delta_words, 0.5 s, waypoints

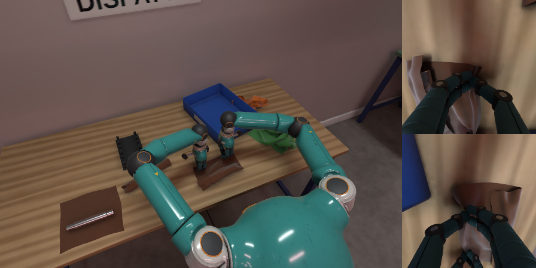R 124 939 759, 0 100 0, 52 0 -85, 0, tips 0 -8 146, 12 4 147, -12 4 147. L 3 958 698, 1 100 -2, -37 2 93, 0, tips 0 9 147, 12 -4 148, -12 -3 148. Base. Camera 977, 1 72 69, 100 -1 0

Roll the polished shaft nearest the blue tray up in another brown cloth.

R right 1 up 3 near 1 tipaway 0t500510496i500492497m500493497 L right 1 up 1 near 4 tipaway 0t500488495i500509496m500509496 B500500500
